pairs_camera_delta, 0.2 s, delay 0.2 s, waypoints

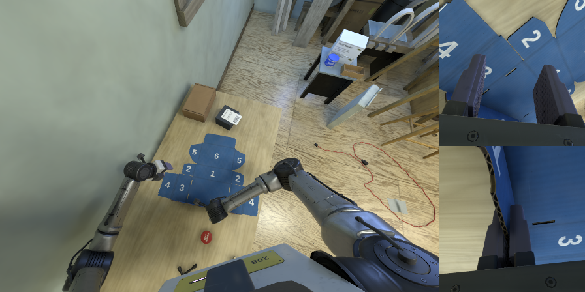R -12 328 750, 0 38 93, 19 -91 37, 3. L -278 125 756, 31 14 94, 76 -62 -16, 50. Base. Camera 875, 0 -36 -93

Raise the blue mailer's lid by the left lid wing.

R: position x=+37 y=-14 z=+11 rotation rx=-3.3 ry=-5.3 rz=-13.1 grip=-2 | L: position x=+0 y=+12 z=+26 rotation rx=-0.4 ry=+0.0 rz=-0.2 | base forward=+0 left=+0 turn_left=+0.0
